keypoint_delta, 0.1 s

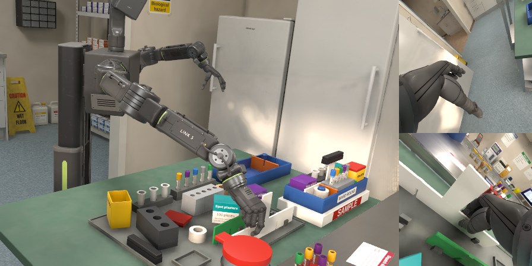R 182 509 956, 8 99 -7, 72 -10 -68, 0, tips 13 33 103, 21 44 105, 5 44 106, -8 34 50, -18 34 45. L 94 322 1999, 0 100 0, -100 0 1, 81, tips 13 10 103, 18 -89 104, 3 -90 105, -11 -90 102, -24 -88 86. Base. Camera 552, 2 27 96, 100 -9 0

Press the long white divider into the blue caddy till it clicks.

R500500500496500504502499498t506535477i494480489m498480486r500500499l500500499 L500500500500500500500500500 B500500500
